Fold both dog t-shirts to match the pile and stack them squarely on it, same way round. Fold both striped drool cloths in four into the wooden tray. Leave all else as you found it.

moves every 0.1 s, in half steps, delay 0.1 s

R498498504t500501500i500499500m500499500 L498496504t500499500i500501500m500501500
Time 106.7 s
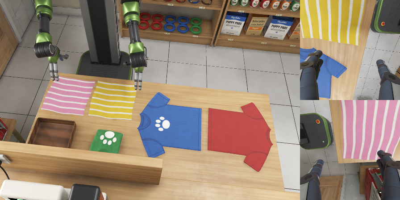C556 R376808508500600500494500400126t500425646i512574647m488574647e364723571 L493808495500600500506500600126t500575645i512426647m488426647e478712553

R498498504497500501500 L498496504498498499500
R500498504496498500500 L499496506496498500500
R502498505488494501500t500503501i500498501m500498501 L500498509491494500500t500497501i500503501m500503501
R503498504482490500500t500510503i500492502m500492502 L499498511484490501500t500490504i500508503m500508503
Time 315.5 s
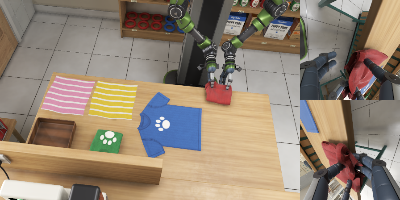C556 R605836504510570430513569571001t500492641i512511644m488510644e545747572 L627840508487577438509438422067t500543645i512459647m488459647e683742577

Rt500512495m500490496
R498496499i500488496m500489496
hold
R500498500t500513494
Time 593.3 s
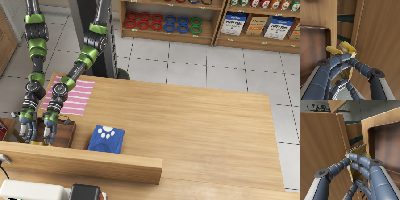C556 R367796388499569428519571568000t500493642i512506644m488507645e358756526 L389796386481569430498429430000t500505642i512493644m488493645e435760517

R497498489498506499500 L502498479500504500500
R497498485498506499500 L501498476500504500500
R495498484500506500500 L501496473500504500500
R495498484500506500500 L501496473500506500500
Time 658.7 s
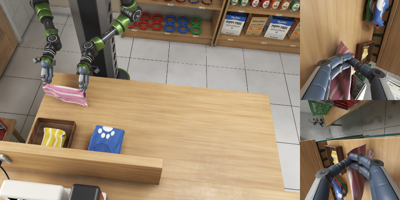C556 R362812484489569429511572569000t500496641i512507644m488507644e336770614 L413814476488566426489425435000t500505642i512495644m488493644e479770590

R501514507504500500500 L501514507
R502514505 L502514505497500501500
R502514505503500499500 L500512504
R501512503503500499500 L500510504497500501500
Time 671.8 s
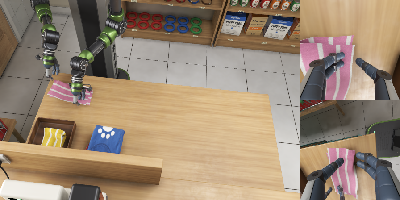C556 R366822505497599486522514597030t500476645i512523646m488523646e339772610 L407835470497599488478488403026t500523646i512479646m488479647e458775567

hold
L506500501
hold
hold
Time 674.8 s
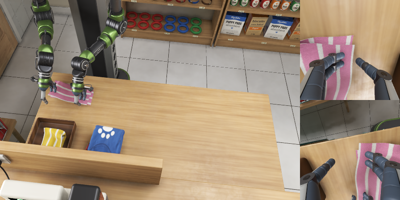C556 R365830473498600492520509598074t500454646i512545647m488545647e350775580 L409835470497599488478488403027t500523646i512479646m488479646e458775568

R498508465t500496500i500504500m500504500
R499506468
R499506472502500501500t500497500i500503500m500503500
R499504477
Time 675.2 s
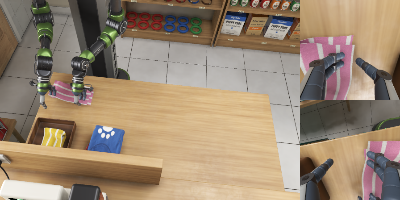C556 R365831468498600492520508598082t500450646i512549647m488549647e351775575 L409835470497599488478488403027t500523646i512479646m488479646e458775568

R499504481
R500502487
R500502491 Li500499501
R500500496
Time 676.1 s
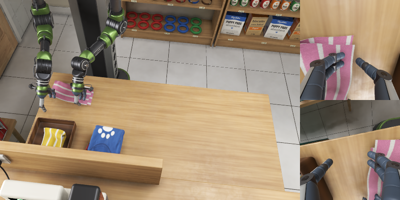C556 R364832464498600493520507598084t500449646i512550647m488550647e352774570 L409835470497599488478488403026t500523646i512479647m488479646e458775568

R495500506497506489500
R492498507496508486500 Li500498500
R488500510497510485500
R489500508495510484500
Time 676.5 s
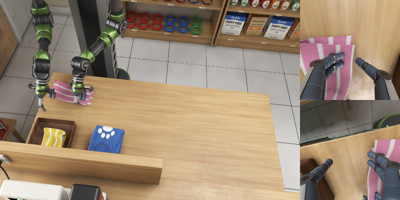C556 R364832464503600492523508597084t500449646i512550647m488550647e351774571 L409835470497599488478488403027t500523646i512479647m488479646e458775568

R489500508497510485500
R493500505497508489500
R495502504
R498504504
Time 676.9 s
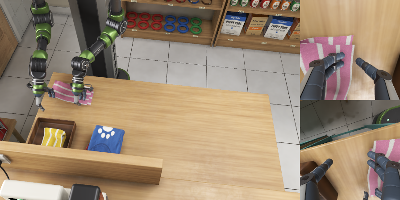C556 R362832465510599490529507596084t500449646i512550647m488550647e350775574 L409835470497599488478488403027t500523646i512479646m488479646e458775568

R499506502
R499506502 Lm500499501
R499506502
R501506503
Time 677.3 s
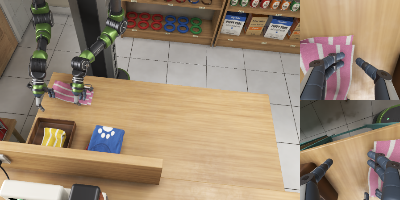C556 R362833465511599489529507595084t500449646i512550647m488550647e350775574 L409835470497599488478488403027t500523646i512479646m488479647e458775568

R501506503 Li500499501
R501506503
hold
hold
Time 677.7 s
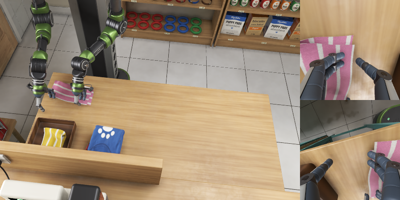C556 R362834465511599489529507595084t500449646i512550647m488550647e350775574 L409835470497599488478488403027t500523646i512479647m488479647e458775568

Lm500499500
hold
hold
R501502503498500499500
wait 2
R499504502 Lm500499500
Li500499500
L502500501
L504500500
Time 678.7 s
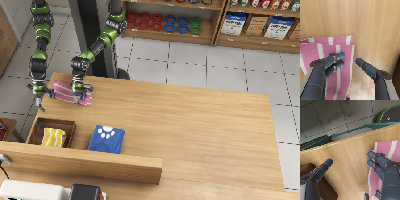C556 R362834465511599489529507595085t500449646i512551646m488550647e350775574 L409835470497599488478488403026t500523646i512479647m488479647e458775568

R501504503
L507500499
L507500499
L510500498
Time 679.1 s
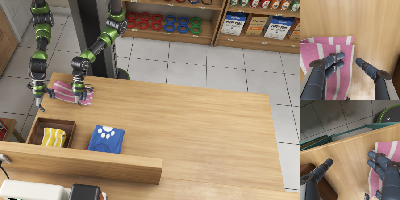C556 R362834465511599489529507595085t500449646i512551646m488550647e350775574 L409835470497599488478488403027t500523646i512479647m488479647e458775568

L510498498
L510498498
L509500500
L507500499i500499500
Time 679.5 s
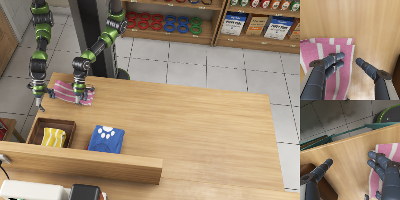C556 R362834465511599489529507595085t500449646i512551646m488550647e350775574 L411835470497599488478488403027t500523646i512479647m488479647e458775568

Ri500500501 L506500501
L504500500
L504500500
hold
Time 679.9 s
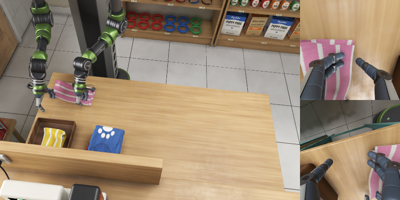C556 R362834465511599489529507595085t500449646i512551647m488550647e350775574 L412835469497599488478488403027t500523646i512479647m488479647e459775569

Lm500501500
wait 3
L502500501
hold
L504498500
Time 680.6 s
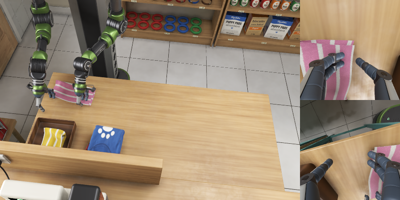C556 R362834465511599489529507595085t500449646i512551647m488550647e350775574 L412835469497599488478488403027t500523646i512478646m488479647e459775569

L506498501i500500501
L507500499
L507500499
Ri500499500 L507500499
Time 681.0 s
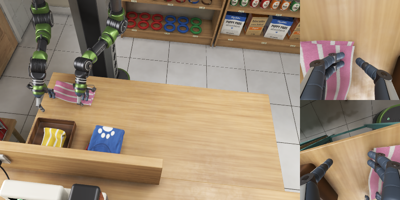C556 R362834465511599490529507595085t500449646i512551647m488550647e350775574 L413835469497599488478488403026t500523646i512479647m488479647e459775569

L507500499
L507500499i500500499
L507500499
L507500499
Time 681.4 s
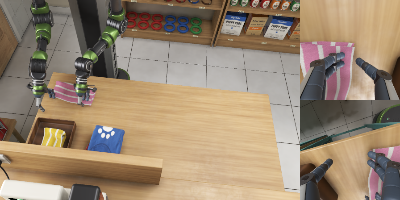C556 R362834465511599489529507595085t500449646i512551646m488550647e350775574 L414835469497599488478488403026t500523646i512479647m488479647e459775569

Li500499500
Lm500499500
Ri500499501 L502498501
hold
Li500500501
hold
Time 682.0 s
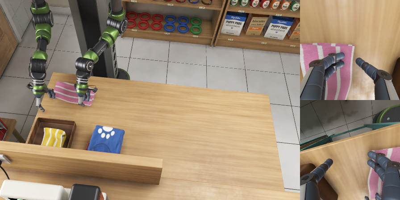C556 R362834465511599490529507595085t500449646i512551647m488550647e350775574 L415835469497599488478488403027t500523646i512479646m488479647e459775569

hold
R501498503498502499500 L502494501500498500500
R501490503498504499500t500499500i500500501m500501500 L502488501
R503478504498506499500 L502478501500496500500
R503468504500508500500i500501500 L504470502
R503466504499510502500t500499500m500501500 L504468502500496500500
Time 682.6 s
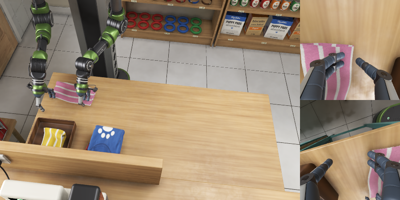C556 R362834465511599489531507595085t500448646i512551647m488551647e350775574 L415833468497599488479488403027t500523646i512479647m488479647e459775569

R503470504500512500500i500501499 L505468503500494500500
R506480505500512500500 L508474502500494500500
R508488506500514500500t500499500m500501500 L512478502500492500500
R513496509502516501500i500501500 L521482502501492498500
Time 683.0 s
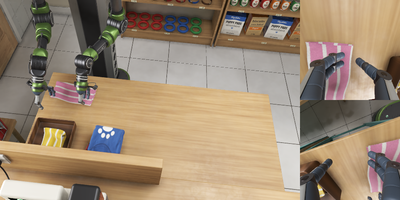C556 R363829466511599488536507593087t500448646i512551647m488551647e350775574 L415829469497599488482488402027t500523646i512479647m488479647e459775570

R517498511501520503500t500499500i500501500m500501500 L528484503503490499500i500499500
R522498514501522503500m500501500 L537486503503488499500
R526498516502526501500t500499500i500501500 L545486505504486500500t500501500m500499500
R528498519504528502500m500501500 L551488506505484498500
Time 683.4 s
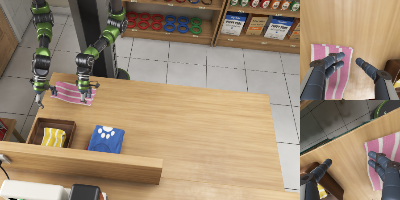C556 R365829467509599488544507589088t500447646i512552647m488552647e351775575 L419826469498599489486489402027t500523646i512478647m488479647e459775571

R532498521504530502500t500499500i500501500m500501500 L557486507505484498500i500499499m500498500
R535500523505532503500i500501500 L559488508507482499500t500501500m500499500
R537500524505534503500t500499500m500502500 L563488508507482499500t500501500i500498500m500499500
R542500524505536503500i500501500 L563490508507482499500t500501500m500499500
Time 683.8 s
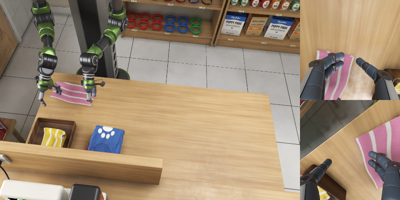C556 R369828470506599489558506582090t500446646i512553647m488553647e352775574 L427824470499600492495492400029t500524646i512478646m488477647e460775572

R542500527506536501500t500499500i500501500 L563490508507484499500t500501500
R543498525506538501500 L562490508505484498500t500501500m500499500
R544498528506538501500t500499500i500501500 L562492508505486498500t500501500i500499500m500499500
R544500528506538501500i500501500 L557494507505486498500
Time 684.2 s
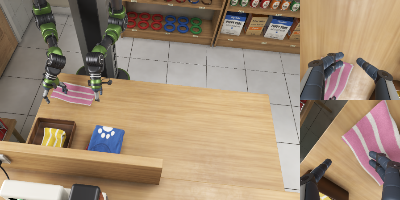C556 R376829474503600491572504569091t500445646i512553647m488554647e354774572 L437823471500600495504495400031t500525646i512476647m488476647e460775574

R544500528506536501500t500499500i500502500m500501500 L553494507504486500500t500501500i500499500m500499500
R545498526507536499500i500501500 L545494508504488500500
R542500527507536499500t500499500i500501500 L537494506504490500500
R541500526507534499500m500501500 L529496506
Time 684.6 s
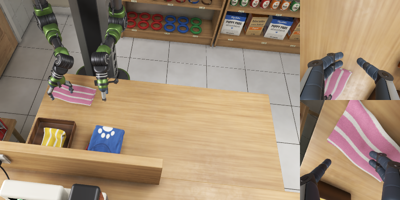C556 R382829478501600493584502554093t500444646i512555647m488554647e358773568 L445822472500600498511498401033t500526646i512476647m488476647e459775575

R539500525507532499500 L520496504503496499500
R537500524507530499500
R536498521505528498500t500499500i500501500 L505498503500498500500
R532500521504526500500
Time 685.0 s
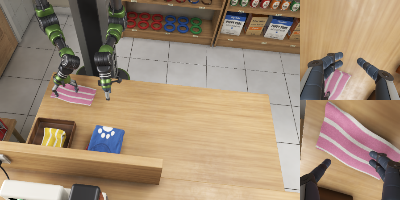C556 R389829482501600497592500538094t500444646i512555647m488555647e361772565 L449822472500600500514500401034t500526646i512475647m488475647e459775575

R526500518504522500500
R524500515504520500500
R520500513504516497500
R515500510503512499500
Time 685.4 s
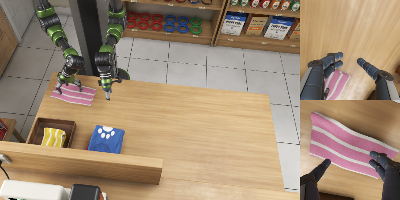C556 R393829484501600499597500526095t500443646i512555647m488555647e364771562 L450822472500600500514500401034t500526646i512475647m488475647e459775575

R510500507501508498500
R504502505
R503504504
R501510503
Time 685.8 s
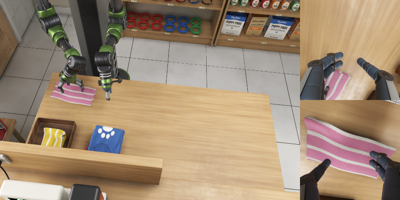C556 R395829485501600500598499520095t500443646i512555647m488555647e365771562 L450822472500600500514500401034t500526646i512475647m488475647e459775575

R499512502
R499516502
R499518502
R499520502
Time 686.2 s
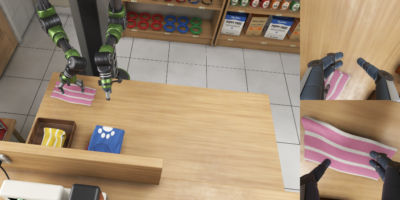C556 R396831486501600500598499520095t500443646i512555647m488555647e365771561 L450822472500600500514500401034t500526646i512475647m488475647e459775575

R499520502
R499520502
R499518502
R499512502
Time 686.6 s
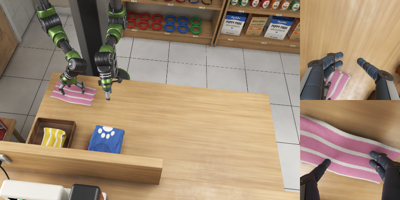C556 R396834486501600500598499520095t500443646i512555647m488555647e365771561 L450822472500600500514500401034t500526646i512475647m488475647e459775575

R499508502
R498506504
hold
Rm500501500
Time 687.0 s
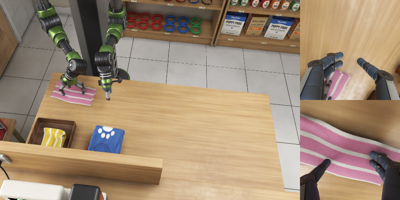C556 R396836485501600500598499520095t500443646i512555647m488555647e365771561 L450822472500600500514500401034t500526646i512475647m488475647e459775575

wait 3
Rt500500499
R499506502501496498500m500501499
R499504502501494498500
R500504500500490500500
R500504500500488500500i500501500m500501500
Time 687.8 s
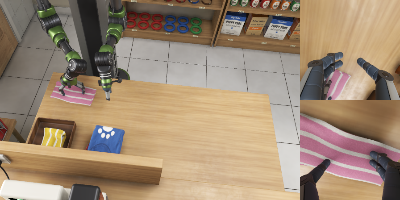C556 R396836485502600500598499522096t500443645i512556647m488556646e365771561 L450822472500600500514500401034t500526646i512475647m488475647e459775575

R500504500500484500500t500500501
R500504500500482500500
R502504501500480500500
R503504499500478500500t500501501
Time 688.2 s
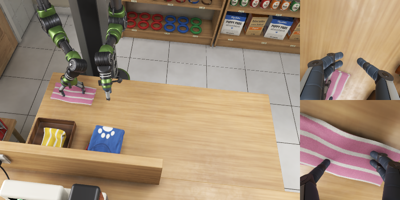C556 R396836485501600500596499529097t500442645i512557647m488556646e365771562 L450822472500600500514500401034t500526646i512475647m488475647e459775575

R501504498501476498500
R502504496501474498500i500499500m500499501
R502504496501472498500t500502501
R502504496501470498500
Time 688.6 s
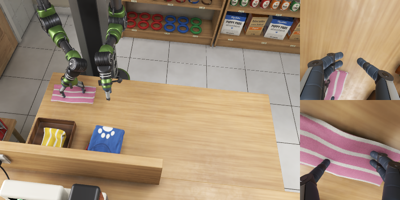C556 R396836484501600500592499540097t500442646i512556647m488556647e364771563 L450822472500600500514500401034t500526646i512475647m488475647e459775575

R502504496501468498500
R502506496501466498500i500499500
R502506496501466498500t500505500i500495500m500496500
R504506497501466498500t500510501i500492501m500493501
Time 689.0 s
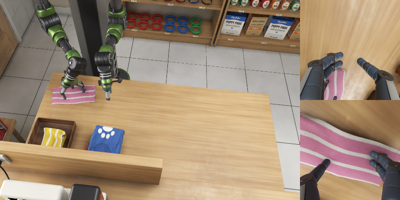C556 R397836483501600500584499554096t500442646i512556646m488555647e363772564 L450822472500600500514500401034t500526646i512475647m488475647e459775575

R504506497501464498500t500513501i500490501m500491501
R505506496501464498500t500509500i500493500m500493500
R502506496501462498500t500505500i500496500
R502506496501462498500t500503500i500497500
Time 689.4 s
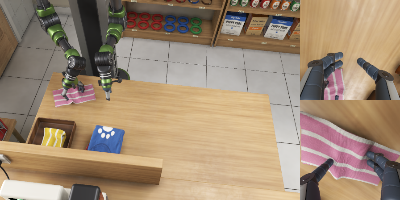C556 R398835482501600500573499569080t500451646i512547647m488548647e362772565 L450822472500600500514500401034t500526646i512475647m488475647e459775575

R502506496501460498500t500503500i500497500m500497500
R503506495501460498500t500502500
R503506495503460499500
R503506495503462499500
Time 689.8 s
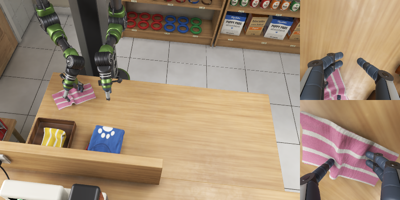C556 R398835481501600501558499582076t500453646i512546647m488546647e361773567 L450822472500600500514500401034t500526646i512475647m488475647e459775575

R503506495502462501500
R505506496501462498500m500499500
R504506497501462498500
R502506496501462498500
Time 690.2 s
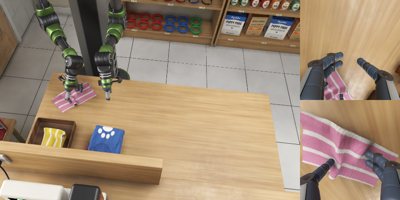C556 R399835480500600501541499591075t500453645i512545647m488545647e360773568 L450822472500600500514500401034t500526646i512475647m488475647e459775575

R502506496501462498500
R502506496503462499500
R502506496502464501500
R504506497502466501500
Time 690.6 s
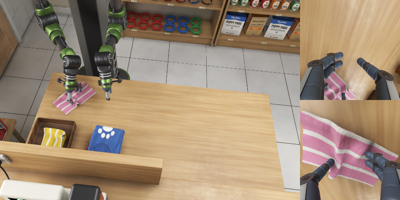C556 R399835479500600501522499597075t500453645i512545647m488545647e359773569 L450822472500600500514500401034t500526646i512475647m488475647e459775575

R504506497500466500500
R502506496501468498500
R502506496503470499500
R501506498503472499500
